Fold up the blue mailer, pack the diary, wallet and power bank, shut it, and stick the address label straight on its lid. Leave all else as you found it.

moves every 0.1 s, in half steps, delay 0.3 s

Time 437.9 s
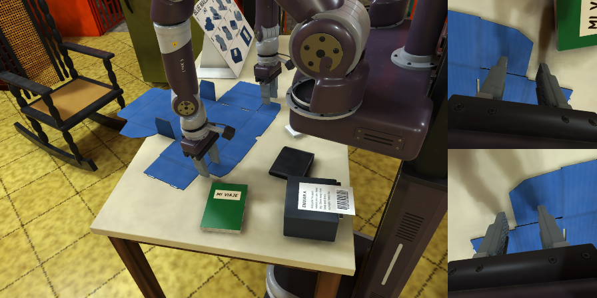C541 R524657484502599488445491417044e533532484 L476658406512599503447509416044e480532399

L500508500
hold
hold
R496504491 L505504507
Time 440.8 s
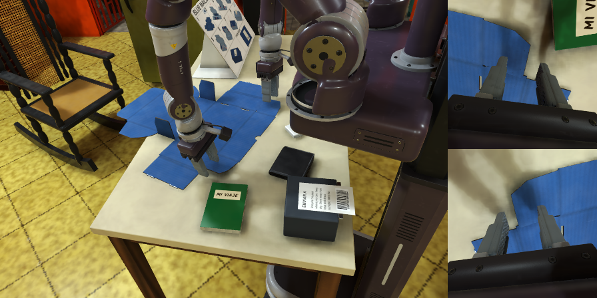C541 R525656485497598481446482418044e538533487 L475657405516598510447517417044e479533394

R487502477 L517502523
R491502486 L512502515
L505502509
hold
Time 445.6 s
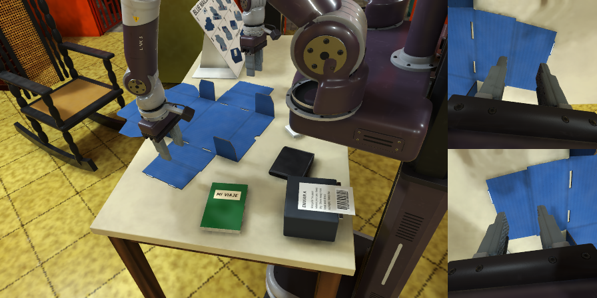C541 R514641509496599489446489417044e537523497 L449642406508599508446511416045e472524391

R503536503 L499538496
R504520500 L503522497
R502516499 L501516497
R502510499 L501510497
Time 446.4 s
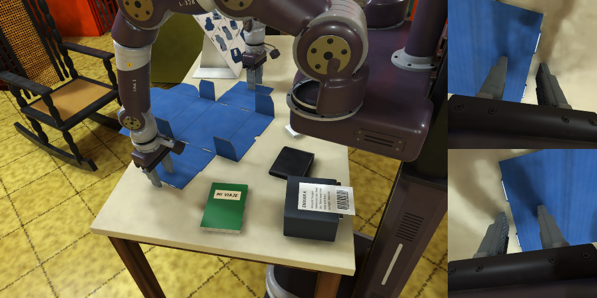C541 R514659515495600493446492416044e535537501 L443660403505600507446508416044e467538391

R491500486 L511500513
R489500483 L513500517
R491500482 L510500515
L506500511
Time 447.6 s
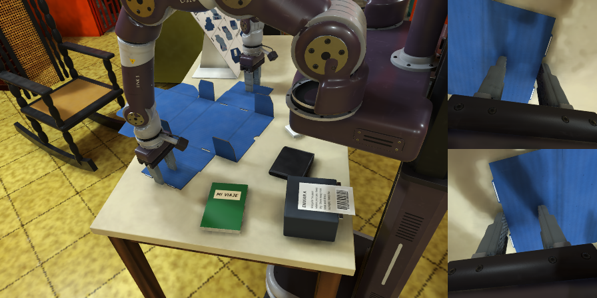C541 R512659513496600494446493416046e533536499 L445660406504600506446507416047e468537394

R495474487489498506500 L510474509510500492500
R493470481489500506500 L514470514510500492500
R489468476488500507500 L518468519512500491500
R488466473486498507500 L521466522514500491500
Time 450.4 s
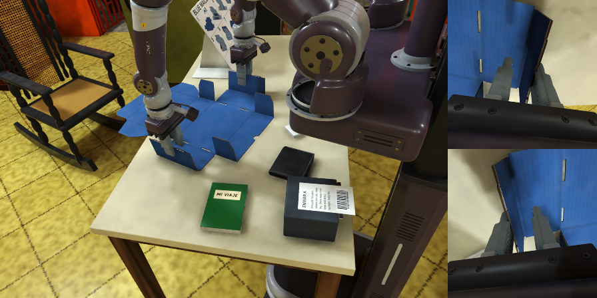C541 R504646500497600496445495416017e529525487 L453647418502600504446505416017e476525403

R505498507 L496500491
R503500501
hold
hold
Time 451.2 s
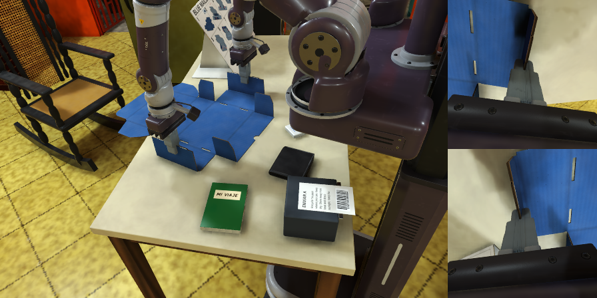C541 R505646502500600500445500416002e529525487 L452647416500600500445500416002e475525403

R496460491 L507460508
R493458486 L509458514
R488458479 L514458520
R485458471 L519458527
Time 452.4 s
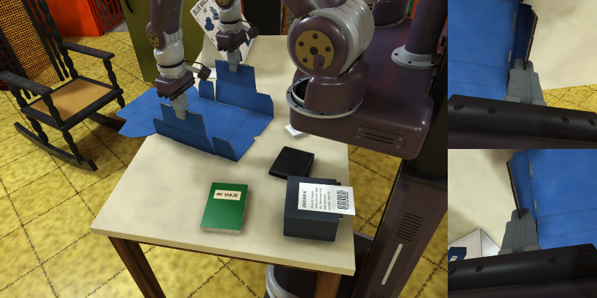C541 R496626487500600501445501416002e529510473 L461627431500600499446499416002e489509409

R528516541 L476516458
R526522535 L478520463
R521522528502500499528 L482520470500500500528
R513512517 L491514482
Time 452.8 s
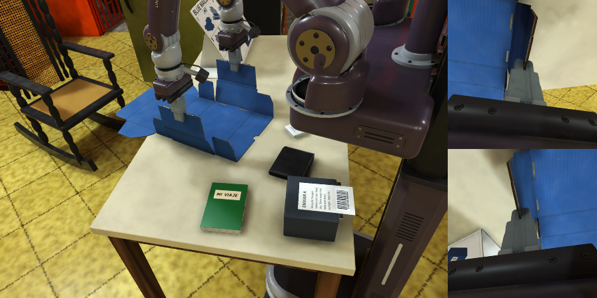C541 R499629493499600500446499416002e531511478 L458630425500600500445500416002e486511406

R507502506
hold
R504498500500500500536 L501498497499500503536
R509500512 L493498488
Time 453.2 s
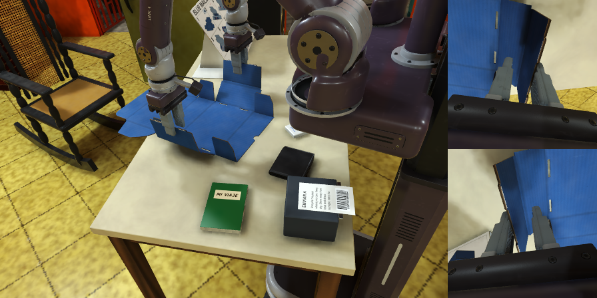C541 R502632497500600500446500416030e531513481 L455633421501600500445501416030e483513404

R514496520 L488496479
R514484520 L487484477
R513468517 L491468482
R510450509 L496448489
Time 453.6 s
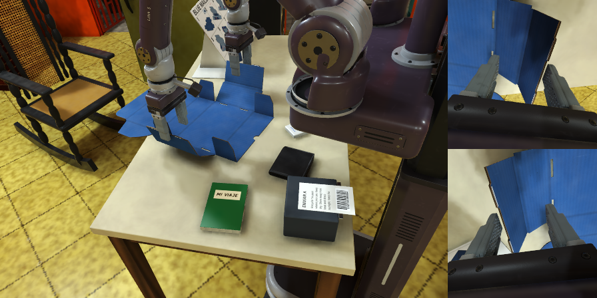C541 R504632499500600500446500416066e532513482 L453633419500600500445500416066e482513403

R501440502 L500440496
R482460498499500498497 L505460502499510498503
R461488498499500496500 L506486511500522496505
R435508499496500495500 L504502518500536494500
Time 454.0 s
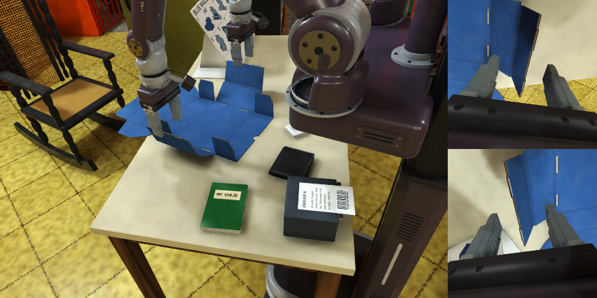C541 R505622502499600500446500416066e537506481 L452623417499600500445500416066e485506399

R416514497496500495490 L506504521500548494504
R411522497496500495500 L510504522502552493500
R415530495496500495494 L511504524502552493503
R419542496496500495500 L510504522502552493500
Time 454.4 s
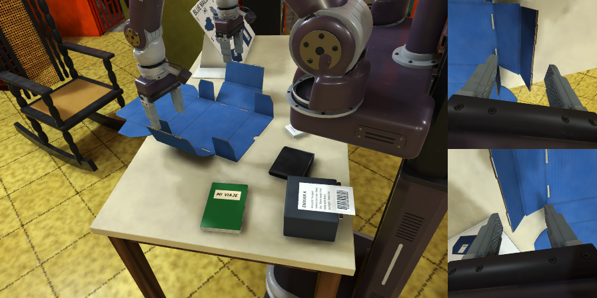C541 R492622501504600498445500416053e530512481 L453622420503600500426502433075e485506400

R427548498497500497497 L510506522502552493504
R442544500497498499500 L508506522502550493500
R460534500497500499500 L507506523502550493503
R481518501500500500500 L508508522502552493500
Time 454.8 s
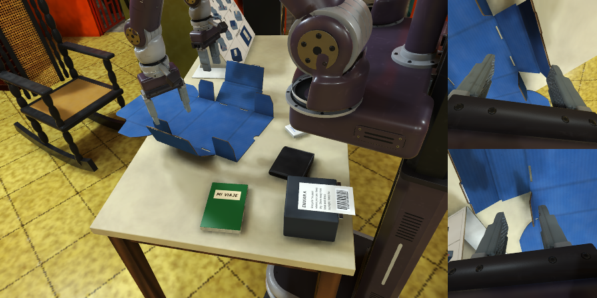C541 R474631501509599495445500416044e519530481 L455623425509600499406508466082e485509404

R496506500 L508510521502552493504
L506510521502550493500
L506510521502550493503
L505512519502552495500
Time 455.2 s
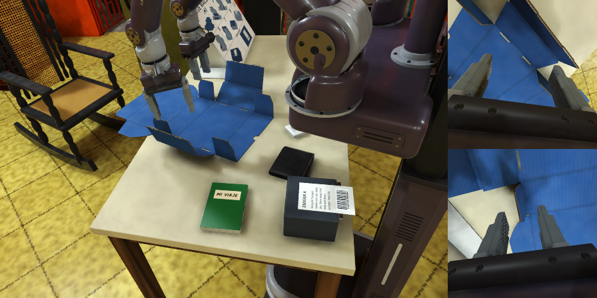C541 R469635501510599494446500416044e515539481 L456625430514599495401514505089e484513408

L503512518502550495500
L502510516500540496500
L502508510500528496500
L502502506502516499500
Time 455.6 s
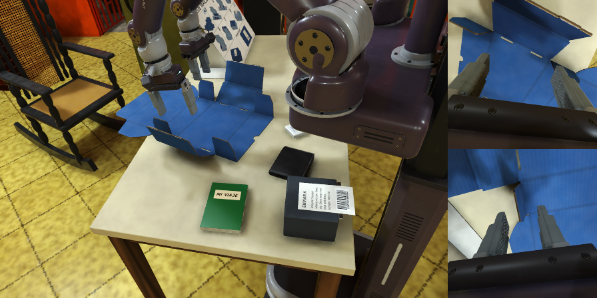C541 R469636501510599494446500416044e515539481 L456628435516598491411518542092e483518412

hold
hold
L503498497500498500500
hold
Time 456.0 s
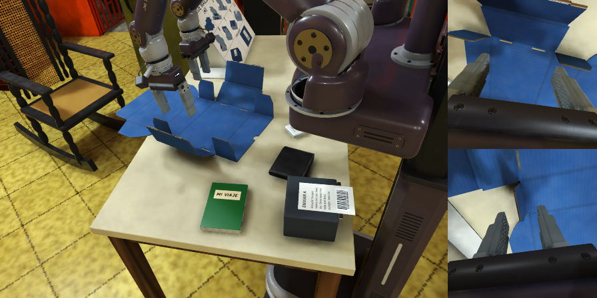C541 R469635501509599494446500416044e515539481 L456629436516598489418520554092e483520414

L502500499
R504510500
R505530502501500502500
R505544502501500502476
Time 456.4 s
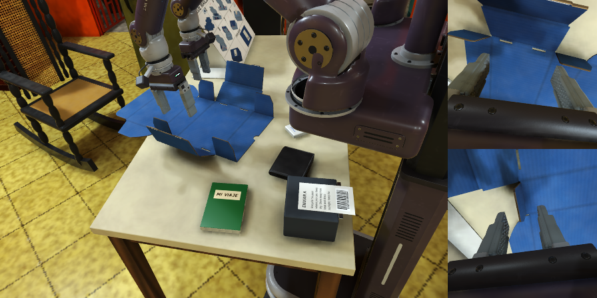C541 R469635501509599494446500416044e515539481 L457629436517598489418520553092e483520414

R506544500
R506528498501500502477
R504512499
hold
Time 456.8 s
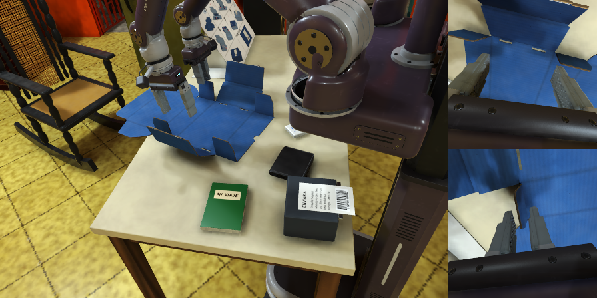C541 R469644502509599494446500416020e515545482 L457630436516598489418520553092e483520414

R504504500500500500500
R506502498506500500500
R505500492515500501500
R506500487527500503500
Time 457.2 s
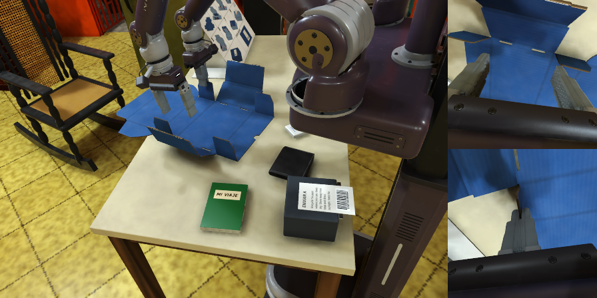C541 R469645502508599494446499416002e515546482 L457629436517598489418520553092e483520414

R506498483534500504500
R510496481536502510500
R514496480536504516500
R516494481532502522500
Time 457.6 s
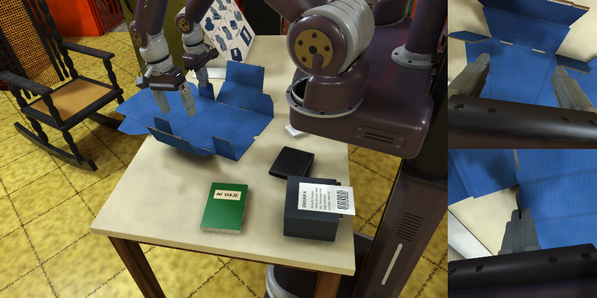C541 R469644499506599511444513418002e514540476 L457630436517598489418520553092e483520414

R520494484525500527500
R520494486520500531500e526480471
R522496485518500532500e528490472 Le501504502
R522498483520500531500e539506468 Le498502501
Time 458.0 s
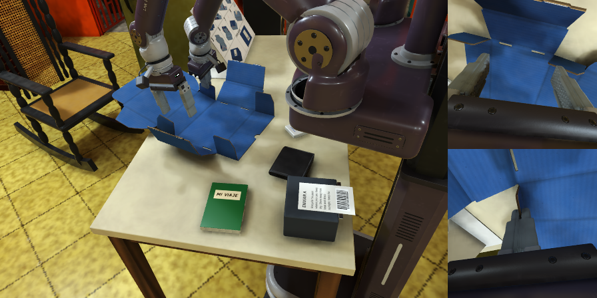C541 R472643496492593535440523424002e517533466 L456630436517598489418520553092e483520414

R522500485520500531500
R520502486521500533500
R521502488520498531500
R520504490518498532500
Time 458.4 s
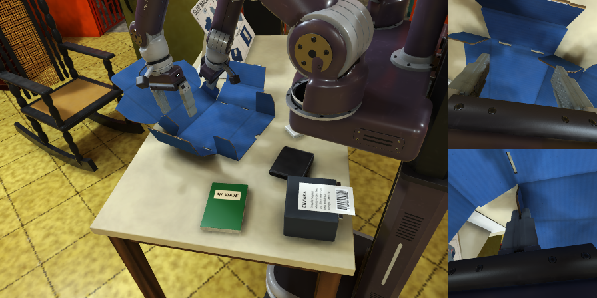C541 R476642493471583548435520427002e525533460 L457630436517598489418520553092e483520414

R518504491518500530500
R516504492518500525500
R514504493513500519500
R509502495509500514500
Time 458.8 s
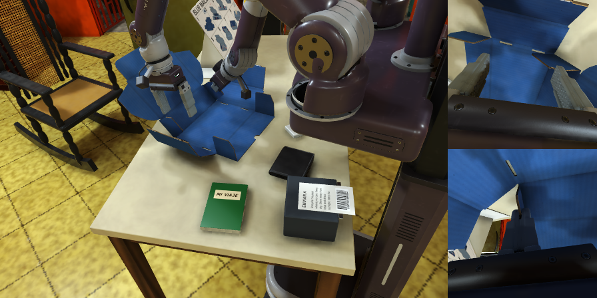C541 R480643491454567558431514429002e534541454 L457629436517598489418520553092e483520414

R506500498
hold
hold
L498520505500502500500
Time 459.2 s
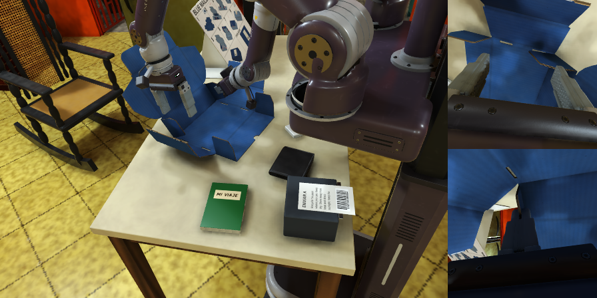C541 R481643490447557563429512430002e536546452 L457629436517598489418520553092e483520414

L493538509
L495538508
L499524503
L502510499
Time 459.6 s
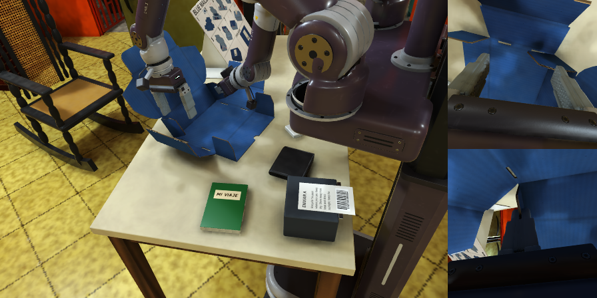C541 R481643490448558562429512430002e536545452 L456634437517598489418520554092e481524415

L502504499501500502503
hold
hold
hold
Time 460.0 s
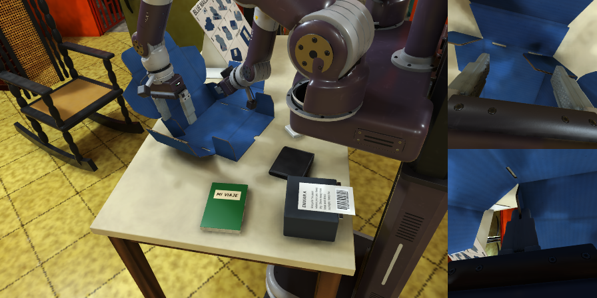C541 R481643490448558562429512430002e536545452 L455637438516598490418519554094e481526416

hold
R500498500503500501530 L504504499
R500496500
hold
R504494499 L507504495499500496500
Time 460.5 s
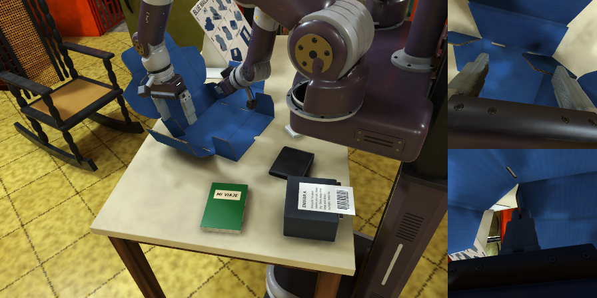C541 R481643490448558563429512430004e536545452 L455637438515598490418518554094e481527416

R516474486 L515504490
R527454471499498498503e513448482 L524506485496502495500e500504500
R545446460494496489500 L532506482495502493500
R559452457489496481500 L533508481495500493500
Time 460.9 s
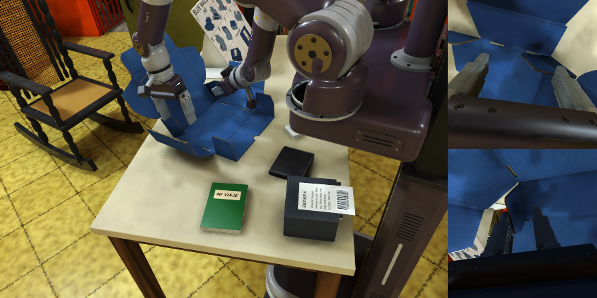C541 R482641489447557563429512430032e537543451 L455637438515598490418518554094e481526416

R572472458486494475500 L532510482495500493500
R580490462486494475505 L528508483495500491500
R584506462486494475500 L525508486495500491500
R587514463486494473503e516468492 L521508488495500491500e501508502
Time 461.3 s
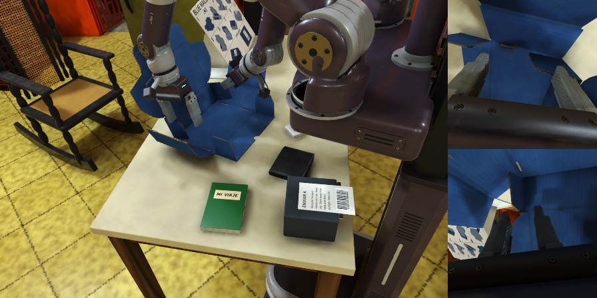C541 R494632479452567556434515426035e544527447 L461638434518598488419522554094e482525416

R589516465486494473500 L517506489495500491500
R585516466486494473500 L510504492
R572514471490494478500
R552508479492496484500
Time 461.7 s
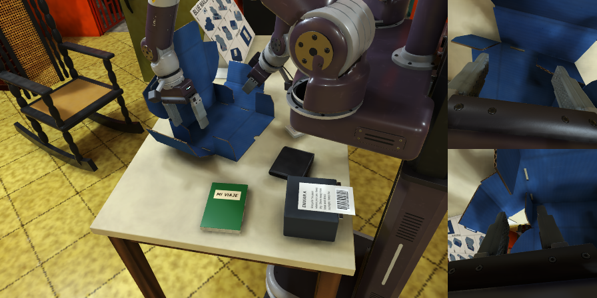C541 R512634471463580547441519421043e549520445 L464639433522596485420527553094e482526416

R529504487
hold
R504500499499500498500
hold
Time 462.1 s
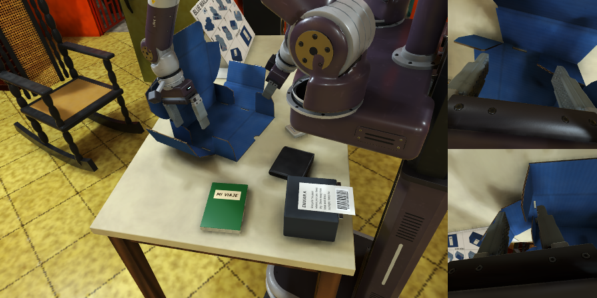C541 R523636467471587541446520418043e551518444 L465639432523596485420527553094e482526416

hold
R497518510e478518504
R490538519500500500483e463536510
R485544518e468542512 L505502496e498502505
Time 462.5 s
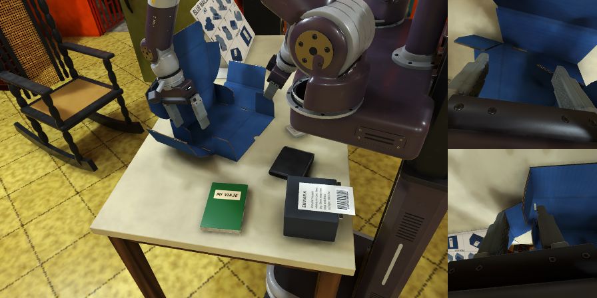C541 R524636466472587540446520418043e551518444 L465639432523596485420527553094e482526416

R485536512500500500462e480536510 Le494500507
R487520499
R493514486
R500512489
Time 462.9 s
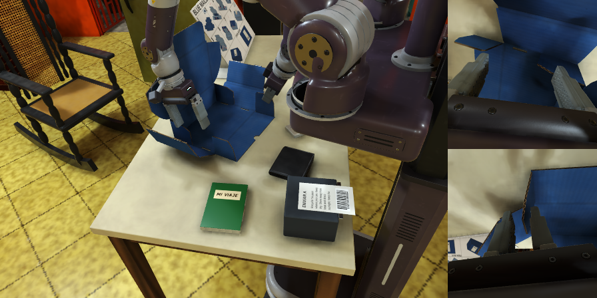C541 R520644470472587541446521419008e545525446 L465639432523596485420528553094e482526416

R502512493500502496500
R501508497495504491500
R498506501489504487500
R495502504483506477500
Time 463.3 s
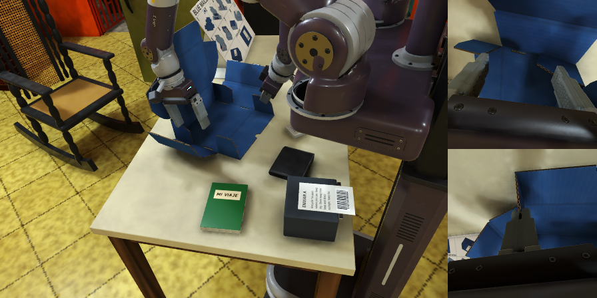C541 R518644468472587541447522418002e543526444 L465638432523596485420527553094e482525416

R491498505479506472500 L501504497497500497500
R488496509478506470500
R485496510479504472500
R485498510482502475500
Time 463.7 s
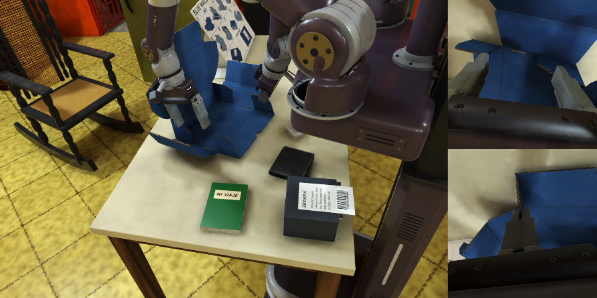C541 R517643468486593533450522416002e536521449 L465638432523596485420527553094e482526416

R485500510485502478500
R486500509486502480500
R485500512489502481500
R486502514488502479500
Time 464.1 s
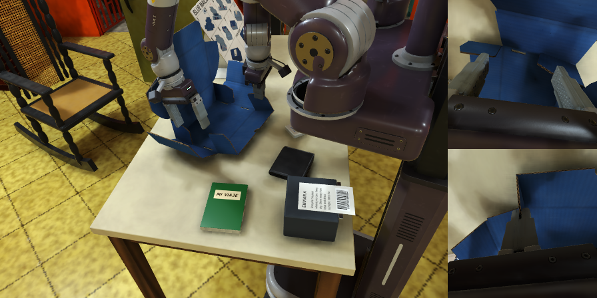C541 R514642470505598520453520414002e521517457 L465638432523596485420528553094e482526416

R486502509485504476500
R486502507481504473500
R485504510481504471500
R485504512481504471500
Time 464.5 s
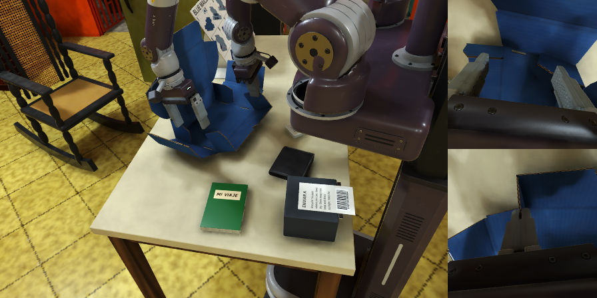C541 R511641472522597510456519412002e516518463 L465638432523596485420528553094e482526416

R488504509485502476500
R495504504
R501504502499500498500 L504504499
hold
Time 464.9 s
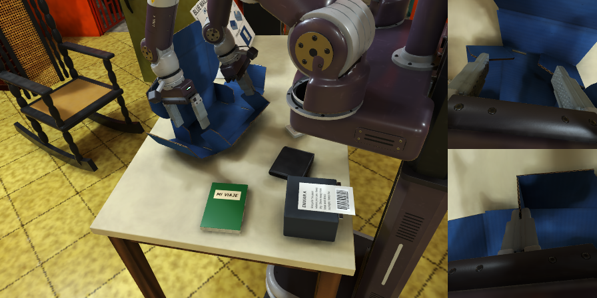C541 R508641474542590495458515410002e514527469 L465638432523596485420528553093e482526416

hold
R495508504500500500508
R488512509498498501500
R482518515496498506500
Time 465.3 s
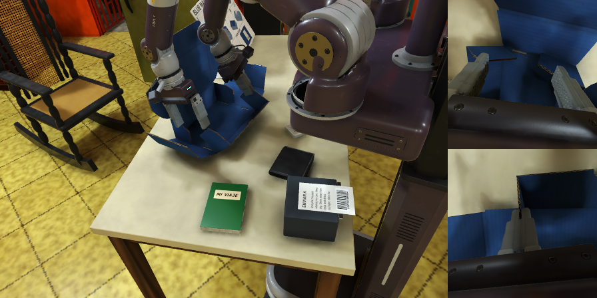C541 R508641474543590494458514410002e513528469 L465638432523596485420528553094e482526416

R479522518493498511508
R478524521495502515500
R478524521496506518500
R481524522496510518500
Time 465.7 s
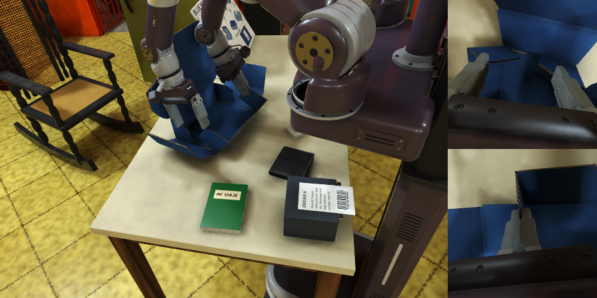C541 R505643477542590491459510410003e513531472 L465638432523596485420528553094e482526416

R484522521496512517500
R485524518499512515500
R487524518501512515500
R495514508501508508500
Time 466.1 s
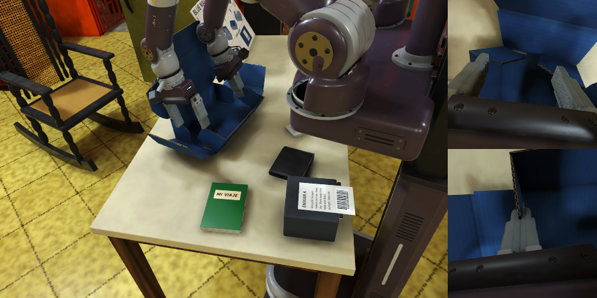C541 R501647481532594485451503413003e514533477 L465638432523596485420528553094e482526416

R499510503
hold
hold
R504504499501500502490 L502508499501500504500
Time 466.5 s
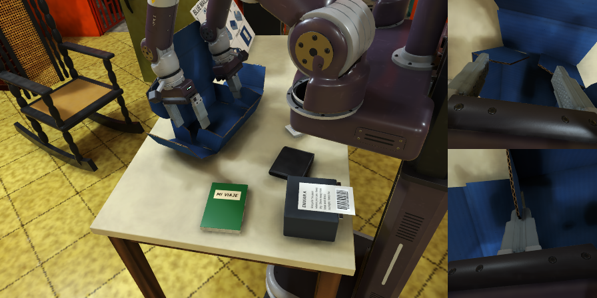C541 R499649484525595484446500416003e515534480 L465638432523596485420528553094e482526416

L500510500505500509496
L498514501509500512500
L496516501510500515493
L497516503514500520500
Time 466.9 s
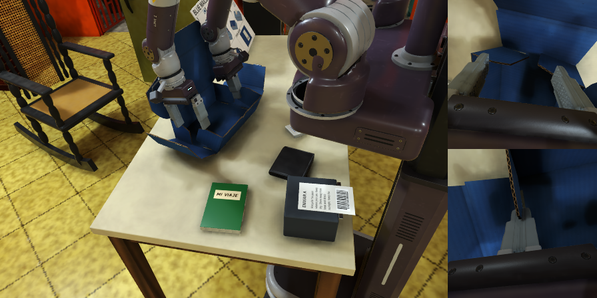C541 R499649484525596484446500416002e515534480 L465639432520597487419524553089e482525416

L498514501514500520497
L502516499507500512500
R498502501503500503528
hold
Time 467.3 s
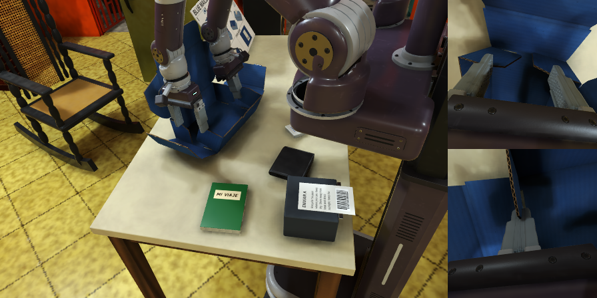C541 R499650483526595484446500416002e515535480 L464640433506600496417507555079e485521414

hold
L503518497
R500496500
R504482509500500504500
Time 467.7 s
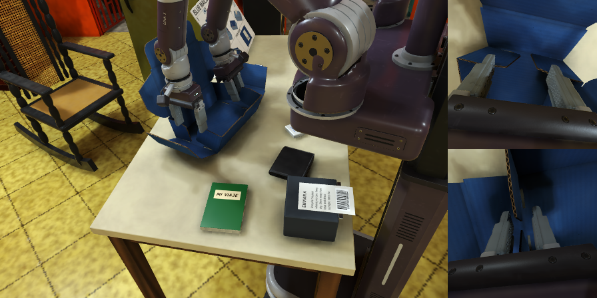C541 R499650484525596485446501416030e515535480 L463640433505600497417506555077e485521415

R511464524498500507500
R520442537498500511500 L501520497501500504500
R527426543499502513505 L498524501502500506492
R534416539499502513500 L496528501505500507500
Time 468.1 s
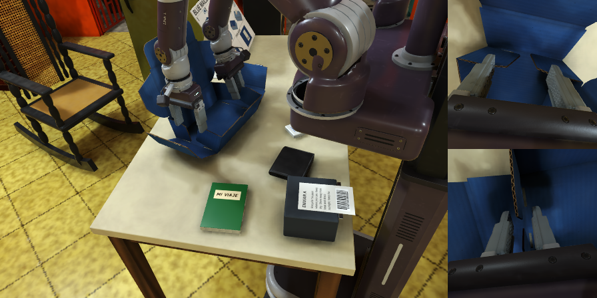C541 R500646486522596484446499416030e517530481 L463640433505600497417505555077e485521415

R537416535497502514508 L496528501505500507491
R544430543497502514500
R552450560499502513509
R555474573499502513500
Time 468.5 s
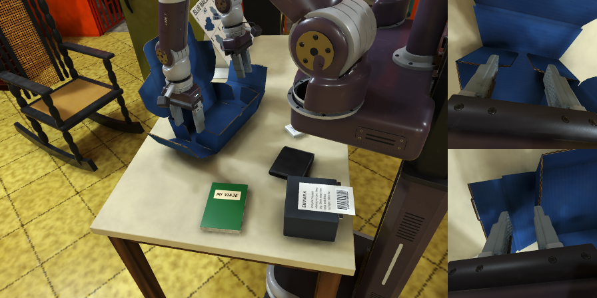C541 R507630494511598483445491417043e529513486 L462642434501600500417500555058e485521415

R554496580497502514506
R546532571497502514500
R535564553499502513500
R517588528500504513500
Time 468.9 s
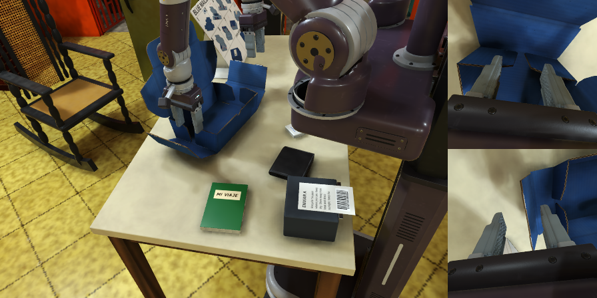C541 R519623509499598481446483418058e542506496 L462642434500600501417499555058e485521415

R501592502500504513500
R477552466501502508500
R457502437501500504503
R450468425504500499500
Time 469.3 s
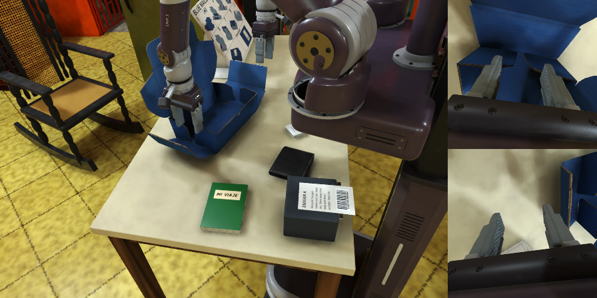C541 R523640516489597479446477419058e544519508 L462642434499600501417499555058e485521414

R451454426507500497500
R450460425507500495500
R447474422507500495500
R451492426505500496500
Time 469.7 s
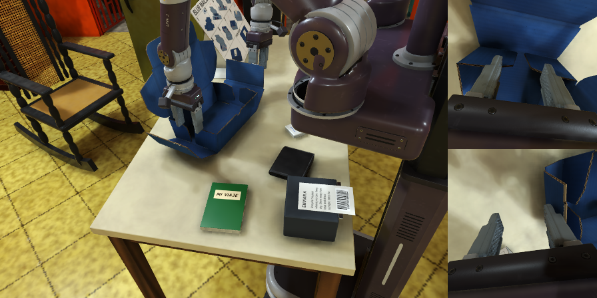C541 R514636502488598483446479419061e536514497 L462642434499600501417499555058e485521415

R457506435
R468526454494498502500
R482540475489498506504
R491540486486500507500
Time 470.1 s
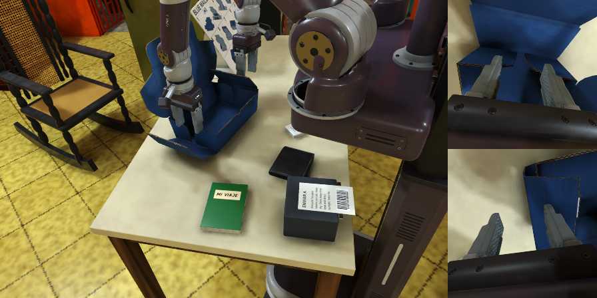C541 R504633487491599487445484418061e528511483 L462642434499600501417499555058e485521415

R491532488485500510500
R491522488488500509500
R491514488493500505490
R491510486
